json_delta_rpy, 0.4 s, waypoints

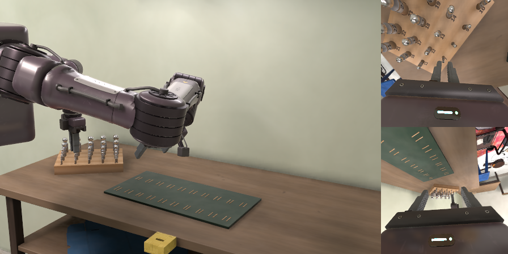R 459 -108 187, 0 70 -71, -100 0 0, 80. L 411 328 91, 0 0 -100, 0 -100 0, 14. Base. Camera -215 -1150 586, 60 76 -25, 79 -61 2

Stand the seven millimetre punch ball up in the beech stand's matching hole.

{"right": {"position": {"x": -0.1, "y": -0.3, "z": 0.0}, "rotation": {"roll": 0.3, "pitch": -0.2, "yaw": 0.3}}, "left": {"position": {"x": -31.7, "y": -36.1, "z": 66.5}, "rotation": {"roll": 0.2, "pitch": 0.4, "yaw": 0.0}, "grip": 0.48}, "base": {"forward": -0.1, "left": 0.2, "turn_left": -0.1}}
